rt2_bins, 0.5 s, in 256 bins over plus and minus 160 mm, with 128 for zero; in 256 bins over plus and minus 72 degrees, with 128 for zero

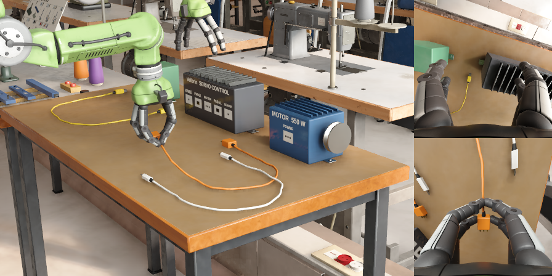R 352 -168 68, 8 3 -100, -100 -1 -8, 0, tips 19 -2 147, 18 7 148, -18 19 146, -18 -17 146. L 632 235 188, 12 2 -99, 41 -91 3, 126, tips 18 74 147, 18 -74 147, -18 -74 147, -18 74 147. Base. Camera -135 -1638 573, 36 88 -31, 92 -39 -3

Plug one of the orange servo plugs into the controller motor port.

0 165 192 144 149 119 76 255 128 128 128 128 128 128 128 128 128 128 128 128 115 160 133 129 91 136 0 128 128 128 128 128 128 128 128 128 128 128 128 128 128 128
